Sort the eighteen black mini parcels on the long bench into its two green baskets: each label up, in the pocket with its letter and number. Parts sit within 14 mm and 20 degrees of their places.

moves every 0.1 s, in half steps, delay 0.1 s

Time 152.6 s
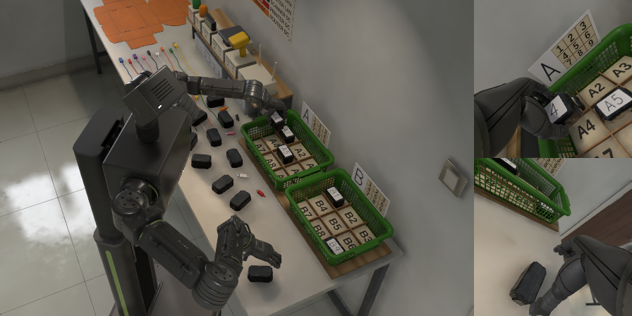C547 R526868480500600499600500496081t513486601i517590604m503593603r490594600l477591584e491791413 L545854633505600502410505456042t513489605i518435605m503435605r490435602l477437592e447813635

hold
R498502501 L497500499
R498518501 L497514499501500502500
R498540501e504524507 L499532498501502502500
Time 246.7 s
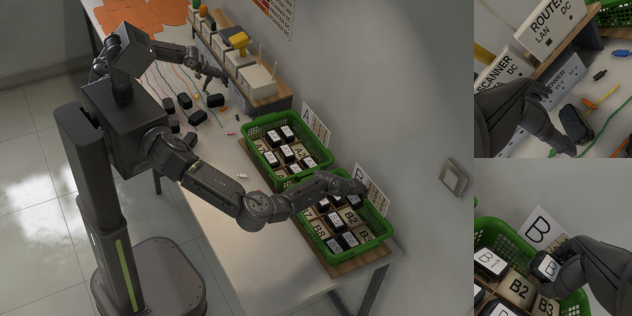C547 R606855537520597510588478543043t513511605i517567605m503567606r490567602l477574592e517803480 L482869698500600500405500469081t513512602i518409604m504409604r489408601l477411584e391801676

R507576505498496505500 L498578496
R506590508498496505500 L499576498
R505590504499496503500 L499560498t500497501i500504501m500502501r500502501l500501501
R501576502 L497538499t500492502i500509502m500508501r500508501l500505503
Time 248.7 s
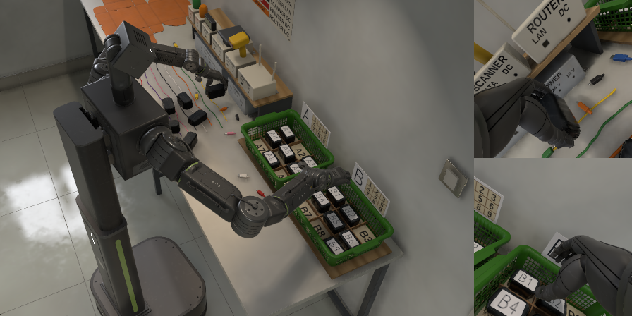C547 R587846553513592537585471543061t513502605i518577606m503576606r490577602l477578590e512799470 L484867694507600496406505465073t513503604i518418605m503418605r489419602l477422591e388801676

R375452589556480514500 L527422412472492463500e473494500
R368470590560474516500 L526418397467494456500e470500498
R366486589563468517500 L523418387462496452500
R363496588564462519500 L516430377454500449500t499480501m501506500
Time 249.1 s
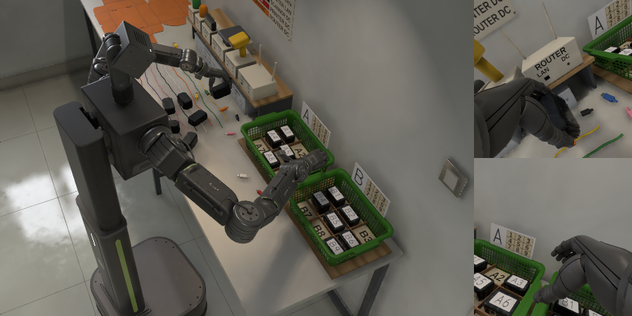C547 R565838570500575566583463542066t513500605i518578606m503578606r490579602l477580590e508802467 L490853678530594481411520459073t513503604i518418605m503418605r489419602l477422591e382801676

R362498586565458521500 L512442370447504444500
R365492587561458523500 L508450366440510439500
R366488589559458524500 L506450367435516434500
R368480590555458524500 L501444374434524433500
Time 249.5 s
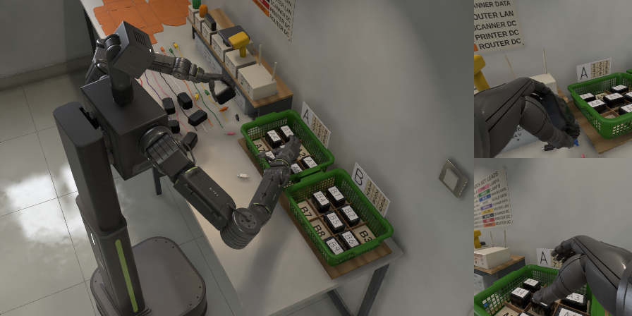C547 R541836586474545586577456546066t513500605i518579606m503578606r490579602l477580590e508813472 L494842654557568453419534452073t513504604i518418605m504418605r490419602l477422591e376812671

R372476588552460523500 L497440385435526434500
R386474581545464522500 L492442401443528441500
R402476568539470518500 L489448418452526450500
R425480552530476514500 L487458439464522460500
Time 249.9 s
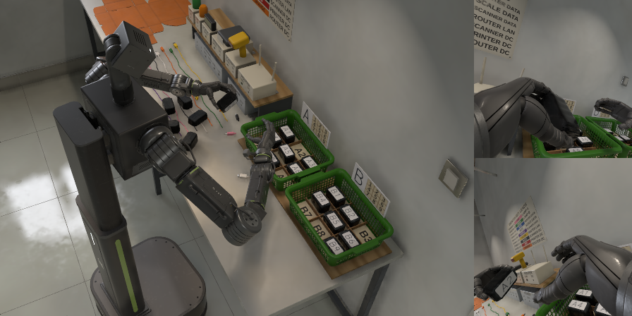C547 R519831601450513586573452549066t513500605i518579606m503578606r490579602l477580590e509823483 L494830634564522427427545449073t512504604i518418605m504418605r490419602l477422591e377823665

R445486537521482510500 L489470456474516471500
R468490521512490505500 L492482475485510483500
hold
hold
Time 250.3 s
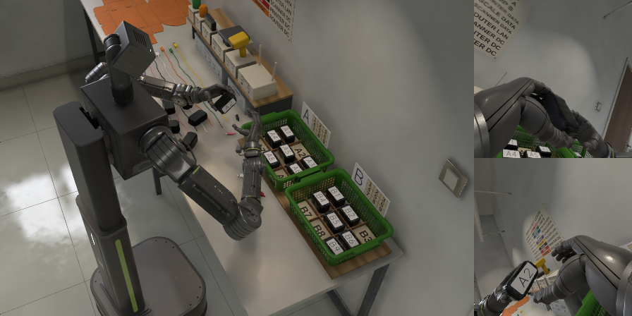C547 R510828607442500581570450551066t513500605i518579606m503578606r490579602l477580590e509827489 L492825627559501419430550449073t512504604i518418605m504418605r490419602l477422591e380826664

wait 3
R499500498
Lt501480501
hold
hold
R497498499504500495500r500498500l500499501 L500500496496500505500
R496498500508500489500t500506500i500498500m500499499 L504500494492500511500
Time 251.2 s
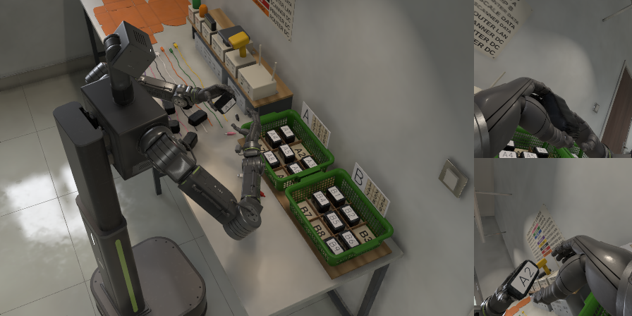C547 R510828607442500581570450551066t513500605i518579606m503578606r490579602l477580590e509827489 L492825626559500419430550449073t513504604i518418605m504418605r490419602l477422591e380826664

R494498501513500482500t500501500i500499500 L509500491486500521500
R492498502519500475500t500504500i500498500 L512500489479500529500
R493496504523500466500t500510500i500494500m500496500 L515500486473500539500
R491494505528500459500t500502500i500499500m500499500 L518500482467500546500
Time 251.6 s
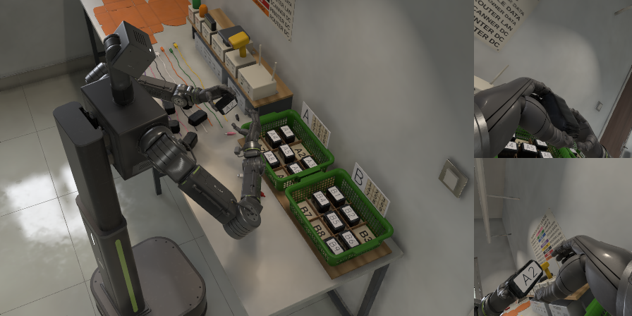C547 R509828607442500581564438546061t513503605i517577606m503577605r490577602l477577591e509829492 L494825625559500419424535445073t513504604i518418605m504418605r490419602l477422591e380827663

R489494505533500454500t500497500 L519502479464500552500
R488494506535500451500 L519502479464500552500
R488494506535500451500 L516502483467500546500
R487494509533500454500 L512502485473498539500
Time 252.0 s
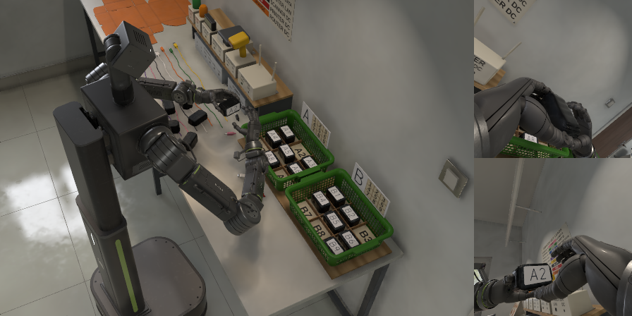C547 R508827608442500581543415531060t513503605i518576606m503576605r490577602l477577591e509832498 L498825622558500419419497442073t513504604i518418605m504418605r490419602l477422591e381835657

R483494515527498464500 L510500488480498531500
R480496522519498472500 L507500492486500521500
R477498525511500483500 L504498495492500511500
R478498527t500501500i500498500m500497501r500497500l500497501
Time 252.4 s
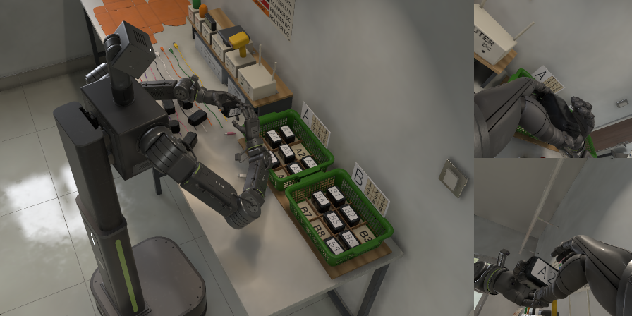C547 R505827611441500581523404516061t513502605i518576606m503576605r490577602l477577591e509833505 L500826620559501419421476443073t513504604i518418605m504418605r490419602l477422591e384838654

R483498520t500506500i500493500m500491501r500492500l500492501
R489498510500500500500t500510500i500489500m500488500r500488500l500488501
Rt500510500i500489500m500488500r500488500l499490500
Rt500509500i500489500m500488500r500488500 Lt501485501i499509501m500504500r500503500
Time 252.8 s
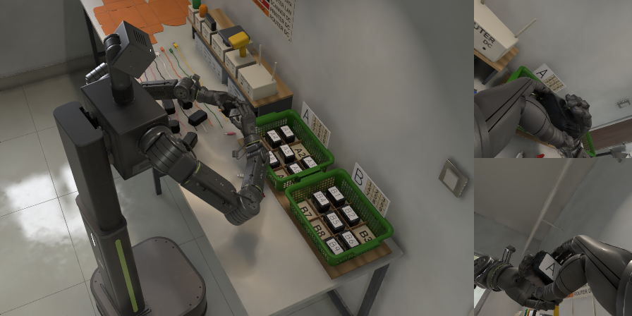C547 R502827615442500581521403515046t513509605i517568606m503567606r490568602l478566593e509834508 L500826620559500419422475443073t513504604i518418605m504418605r490419602l477422591e384838654

Rt500499500i500498500m500499500r500498500l500497499 L498498496t500495501i500503501m500502500r500501500
R499500498t500507499i500498499m500499498 L500498496500500500500t500501500i500499500m500499500r500499500
Rt500515498i500496499m501498498r500499499 Lt500501500i501499500r501498500
Rt501519497i500493499m501496499l500501500 L500498496t501501500i500498500m500498500r501498500l500499500
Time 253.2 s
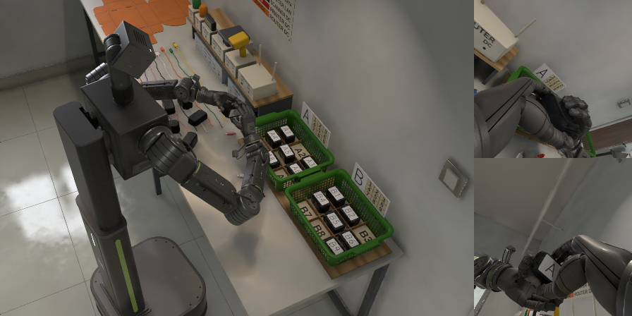C547 R502827615442500581521403515043t513509605i518565605m503565605r490565602l477563592e509834508 L500826620559501419422475443076t512506604i518417605m503417605r489419602l477422591e384839654

Lt500502500i500498500m500497500r500497500l500498499
R500498496t500519497i500489499m500492499 L497498499t500505499i500495499m500494500r500493500l500494497
R508498485i500489498 L491498509t500509497i500491497m500491498r500490498l500489494
R518500477497502499500 L485500519501500502500i500493497m500493498l499487493
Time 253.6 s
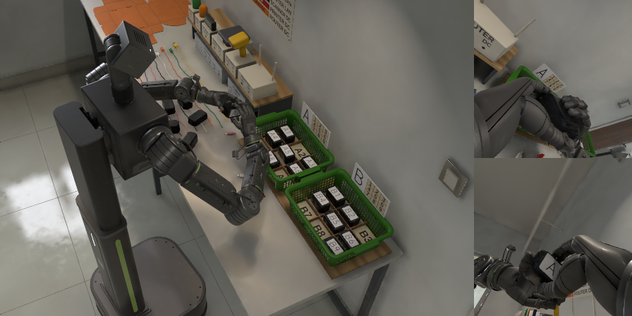C547 R503827614442500581521403515041t514511605i518565606m504565606r490565602l477564592e509834507 L501826620559501419422474443081t512509603i518413604m503412605r490413602l477421590e384838654

R535506485485510501500 L479508529510500506500t500504498i500496498l499488493
R547514500471518501500 L477516534520502512500r500498500l499494496e480456540
R562520516456528502500 L475528540531502520500l500498499e482448543
R573526524447534502500 L475538544538502526500i500499500m500499500r500499500
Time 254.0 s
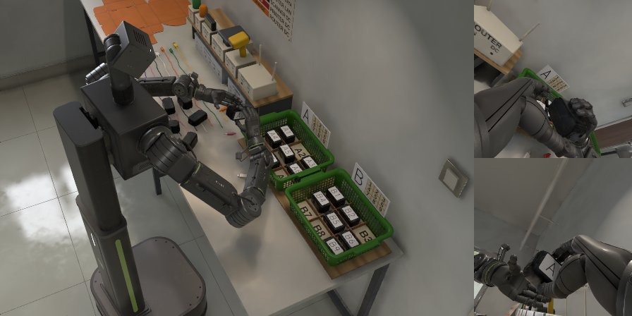C547 R509829613447509584523406524041t514510605i518564605m503564606r490564602l477564592e511831502 L497828625558509419423475442081t513515601i518407602m503407603r490406600l476408583e380832660

R582530528441538503500 L474544549545502531500
R584530529438542502500 L473548552549504535500l500499499
R587530525438544502500 L468550557550504537500l500500499
R587532521438546502500 L466552560553502538500
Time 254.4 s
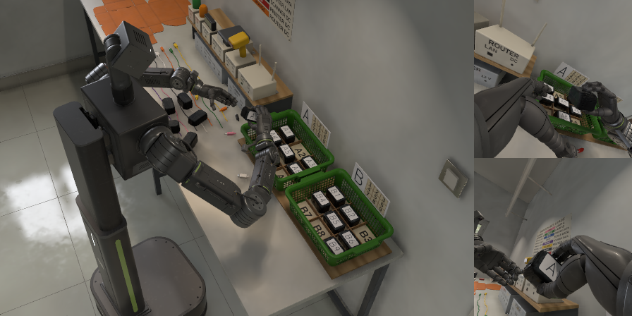C547 R524835618466538586533419549041t514510605i518564605m503564606r490564602l477564592e515824500 L493837634552541425426477436081t513514601i518406602m503406603r490406600l476409583e378823666

R587532516440548501500 L458552564553502538500
R585530513440550501500 L454552564553500538500
R581528508442552500500 L450550566552500536500l500498499
R577528506444552500500 L447552568552500536500
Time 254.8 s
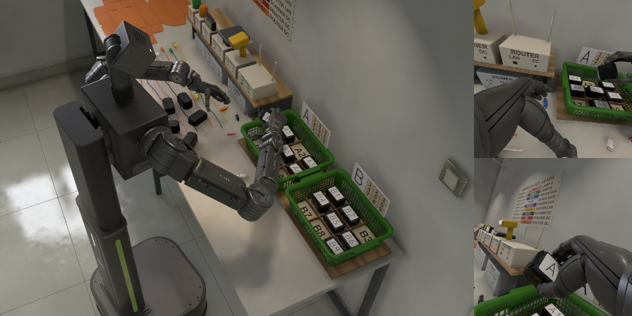C547 R540842621488567573551441563041t514510605i518564605m503564606r490564602l477564592e520817503 L485848646538573443431482430081t513514601i518406602m503406603r490406600l477411585e377817669

R571526502443554498500 L443552569554502535500
R567524499445554497500e520472566 L442552568554502535500l499498498
R563520497446554496500t499519497 L442550563551502534500
R561518496448552495500 L447548559548502532500
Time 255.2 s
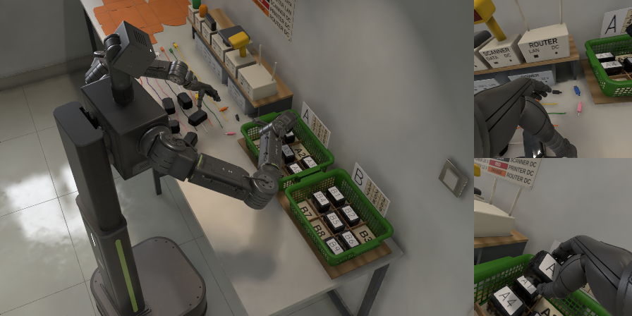C547 R554848621508588547570462560041t514510605i518564605m503564606r490564602l477564592e524812513 L475858659520593470433490426081t513514601i518406602m503406603r490406600l477409584e375815670

R552516496453546497500 L451542550542502526500l499497498
R542514494460540496500 L460536541536502522500
R531510495470530498500 L468526530527502518500
R521506496479522497500 L477518521520500512500l500500499
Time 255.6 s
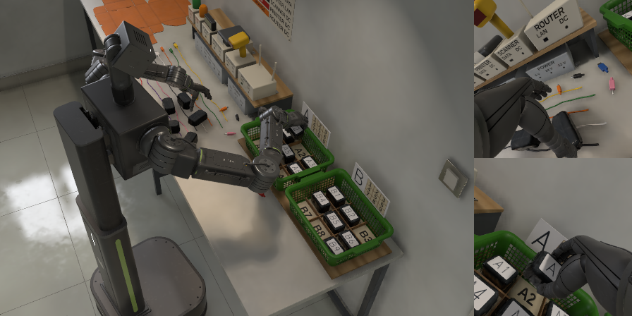C547 R564852620518596519584475547041t513510605i518564605m503564606r490564602l477564592e524810526 L466866669504600493433498425081t513514601i518406602m503406603r490406600l476407582e374814669

R512502496487514497500 L488508511l500501500
L493504504506500504500l500501501
hold
hold
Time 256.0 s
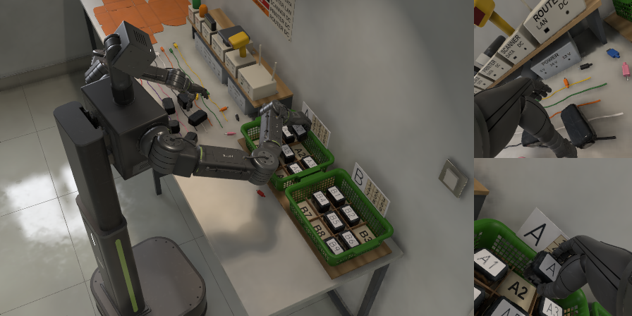C547 R566853619520597510588477542041t513510605i518564605m503564606r490564602l477564592e523810529 L464868672500600500433500425081t513515601i518406602m503406603r490406600l476407582e373815669

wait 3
L501498497
hold
R499498498 L501498497
hold
hold
R500514500 L499510498e504500500
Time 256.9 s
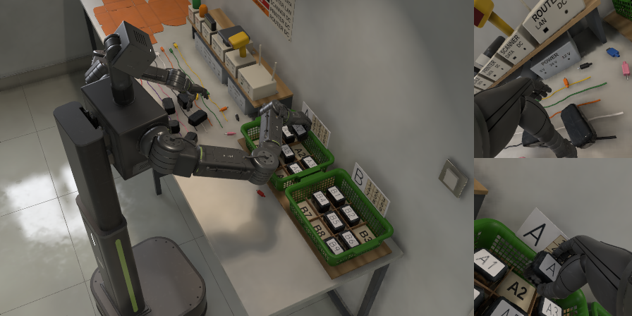C547 R566853619521597510588477542041t513510605i518564605m503564606r490564602l477564592e523810530 L464868671500600500433500426081t513515601i518406602m503406603r490406600l476408583e374815669

R502532499499498498500 L500524496e505506497
R504560503497498499500 L500546496500498500500e508516494
R505578502496498497500 L500562496
R505592502 L501572497500498500500
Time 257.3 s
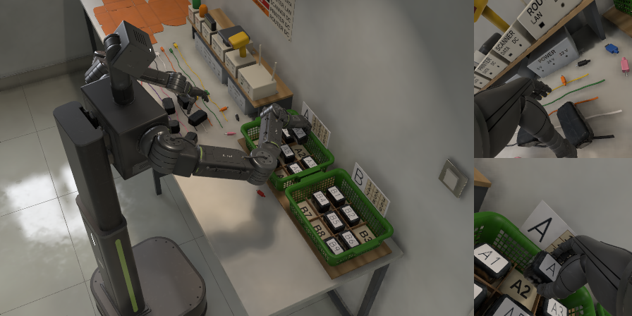C547 R567862620521597509587477543041t513510605i518564605m503564606r490564602l477564592e522813532 L464874671500600500434500425081t513515601i518406602m503406603r490406600l476408583e375817668

R504592500498498496500 L501572497
R502578499 L500560496
R499558498t500515498i499493499m500494498 L498546496t500498501i500505502m500504501r500503502l500505504
R498534496t500505500i500497500m500498500r500499500 L499528498t500492503i500510503m500510502r500509502l501509506
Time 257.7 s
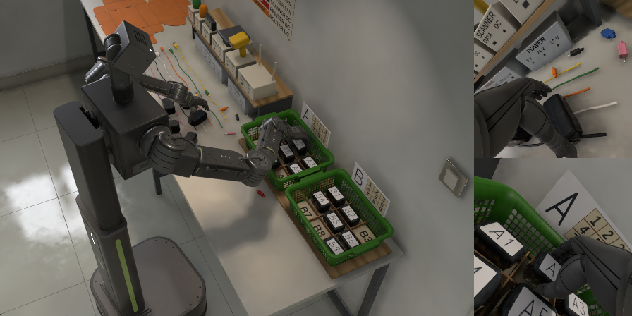C547 R568876620522597508587477544041t513510605i518564605m503564606r490564602l477564592e518819535 L464886671500600500434500425081t513514601i518407602m503406604r490406600l476409584e376822666

R498518496t500499500i500501500m500501500r500501500l500501500e497502508 L499514498t500489504i500513503m500513502r500513502l501511506
Rt500499500m500502500r500502500l500502500 Lt500490503m500511501r500512501
R499498498t500499500i500502500m500502500r500503500l500503500 L499500498t500504498i500494498r500512500l500508503
R498486496t500498500i500502500m500502500r500503500l500503500 Lt500495501i500505501m500501500r499500500l499500500
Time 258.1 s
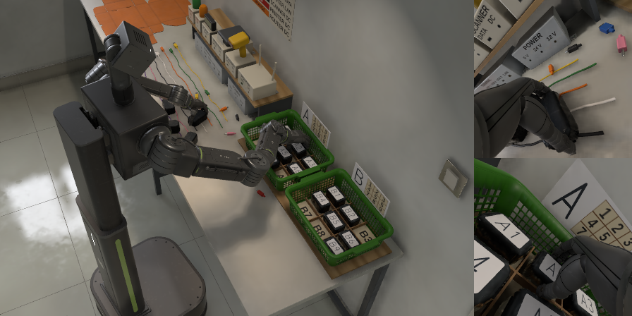C547 R568879620522597508587476544045t513508605i518566605m503566606r489566602l477565592e517819536 L464888671500600500434500425081t513512603i518415604m503416605r490418602l478422591e376823665

R495474496t500496500i500504500m500504500r500504500l500504500 Lt500486503i500509502m500501500r500501500
R493456495m500503500 Lt499477504i499515502m500501500
R490440494t500499500i500503500m500504500r500503500l500503500 L498496496t499481504i499510502m500503501
R486422494504498503500t500502500l500504500 L499482498i499512502m500505501l500499500
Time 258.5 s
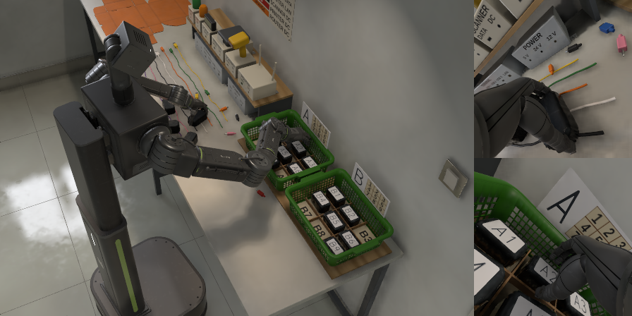C547 R567872620523597508587476544052t513505605i518570605m503570606r489570602l477569592e519817534 L464888671500600500434500425081t513509603i518416605m503415605r489417602l477422591e376823665

R480410492509496504500m500501500 L499464498r501503501
R466410490523488511500t500503500e521474440 L501434497500500496500
R454416490539480516500t500498500i500504500m500504500r500504500l500502500e518480421 L503410492498500492500
R445426490550476519500t500493500i500508500m500508500r500508500l500505498 L511384483493506481500r500502500
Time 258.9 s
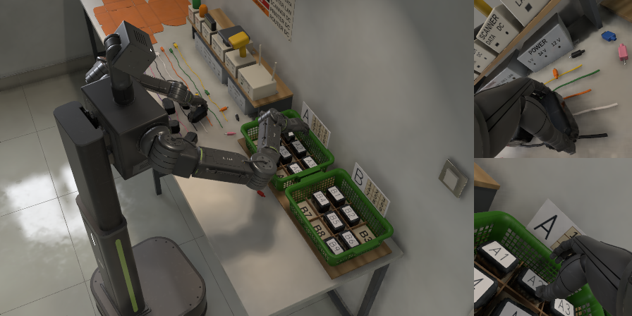C547 R562857619517596521585475546052t513507605i518571605m503572606r489572602l477573592e523813524 L465878671502600500434501425081t512510603i518416605m503416606r490417602l477422590e375819667

R443436489554474522500l500506498 L521366471489510470500
R442446487554474522500l500505498 L528354463485514458500
R439452486552472523500 L533352459483516453500e465442515
R435460484552472523500 L535352455480520447500e471440513
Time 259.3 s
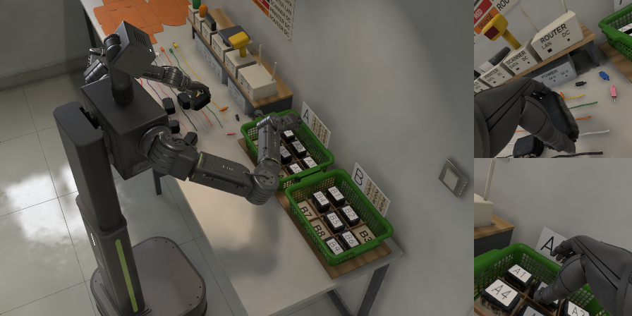C547 R551846618500586551581470550066t513500605i518578605m503579606r489579602l477578590e523814509 L470854665523597492430510429081t512510603i518416605m503416606r489417602l477422590e369810670

R431468484552472523500 L538356451476522445500e473448509
R427476481554472522500 L542374445472524440500
R426480477555470524500 L544402437466528439500
R424480474553470525500 L544452433460530440500
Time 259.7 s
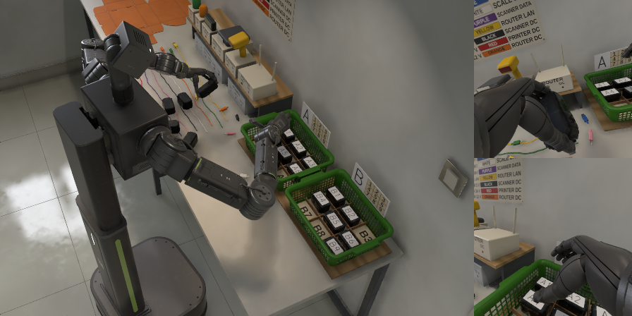C547 R538841616479565573576464553066t513500605i518578605m503579606r489579602l477579590e518818497 L478831655551581472427525436081t512510603i518416605m503416606r489417602l477422590e365803671

R421478473553470525500 L544496428457534441500
R421476473552472523500 L540518428455536442500
R423474472554472522500 L535518428455536442500
R427472472551474521500 L529504429456534444500
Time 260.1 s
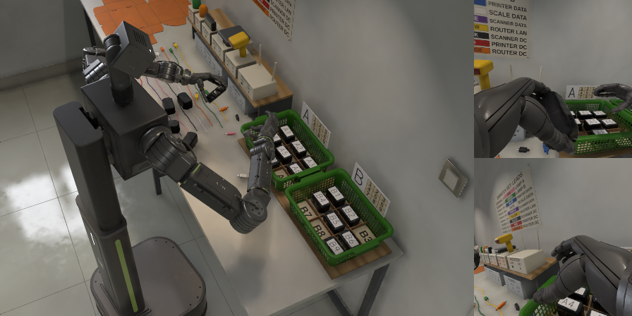C547 R524835612459536584572457554066t513500605i518578605m503579606r489579602l477579590e512825490 L486830642565549443425535445081t512510603i518416605m503416606r489417602l477422590e367815667

R433474474547476521500 L527492430458532445500
R442476478541480519500 L525484438463528449500
R451480483535482516500 L520480447468524456500
R461484486526486511500 L516482461476518467500
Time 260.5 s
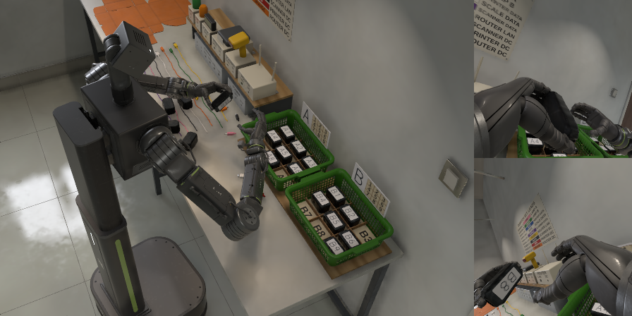C547 R513830608445509583571452552066t513500605i518578605m503579606r489579602l477579590e507830489 L491827630563513423428546448081t512510603i518416605m503416606r489417602l477422590e374827662

R472488489518490509500 L510484470482514478500
R483492493 L504488482489508488500
R491496496505498502500
hold
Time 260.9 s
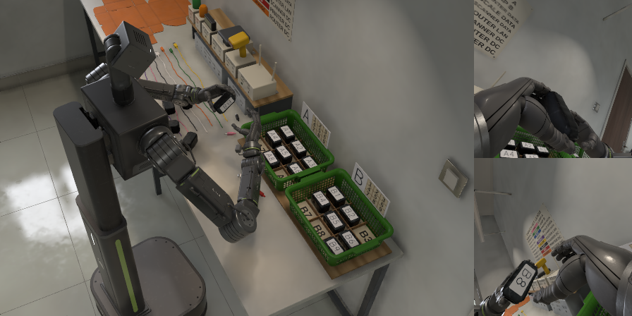C547 R510828607442500581570450551066t513500605i518578605m503579606r489579602l477579590e505831489 L493825626559500419430549449081t512510603i518416605m503416606r489417602l477422590e378831660

hold
hold
hold
R496498500496500506500 L500500496504500494500
R496498500492500511500 L503500492509500487500
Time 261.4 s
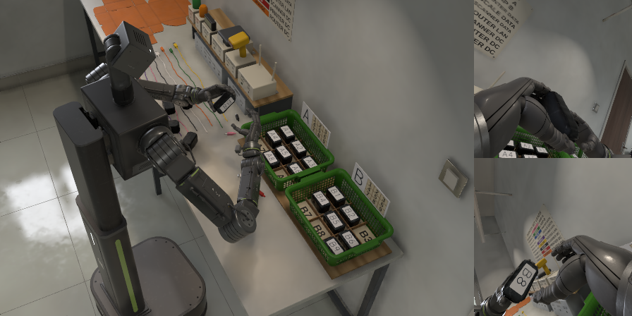C547 R510828607442500581571451551066t513500605i518578605m503579606r489579602l477579590e505831489 L493825626559500419430550449081t512510603i518416605m503416606r489417602l477422590e379831660

R494496501487500518500 L506502486516500478500
R494496501483500524500 L509502482523500470500t501482503r501503501
R491494505477500534500 L511504477529500460500
R491494505471500540500 L513504473533500454500
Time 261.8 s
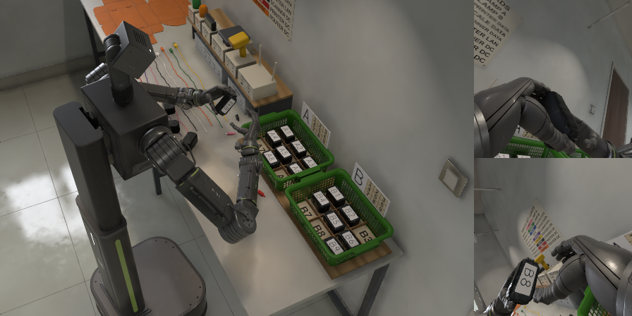C547 R509828607442500581577467555066t513500605i518578605m503579606r489579602l477579590e505830487 L494825624559500419440567457081t512509603i518416605m503416606r489417602l477422590e383835658

R488492504467498546500 L514506470534502449500
R487492505465498549500 L516506469536502448500m500505500r501501500
R487492505465500549500 L515506472534502453500
R488494506466500544500e511490503 L512504476529500460500
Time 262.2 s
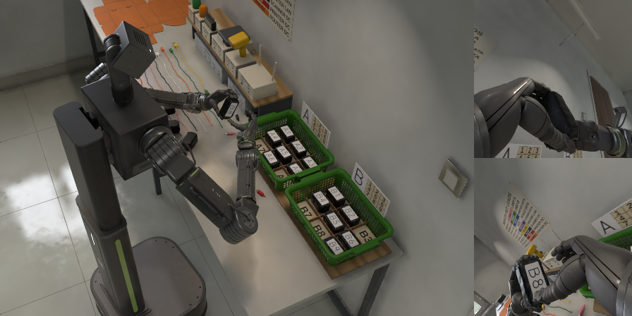C547 R507827609441499581581502559066t513500605i518578605m503579606r489579602l477579590e506828486 L497826619558500419464590474081t513509603i518416605m503416605r490416602l477422590e393839654

R484494513473500536500e509498513 L507502483521500471500
R479494520480500526500e506508524 L503500487514500479500
R475496526489500514500e497522533 L501500493510500488500
R476498528t500502500i500498500m500498500r500497500l500497501
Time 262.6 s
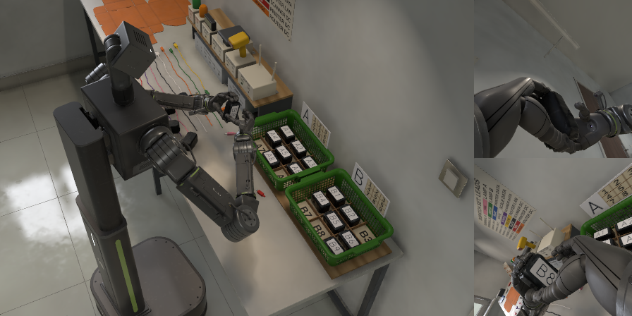C547 R504826612441500581578525557066t513500605i518578605m503579606r489579602l477579590e507830489 L499827616558500419478596484081t513509603i518416605m503416605r490416602l477422590e397840652

R481498521498500501500t500507500i500492500m500493500r500491500l500491501
R488498513t500511500i500489500m500489500r500488500l500488501
Rt499511500i500489500m500488500r500488500l500489500
Rt499510500i500489500m500488500r500488500l500491500 Lt499487503i500509502m500504500
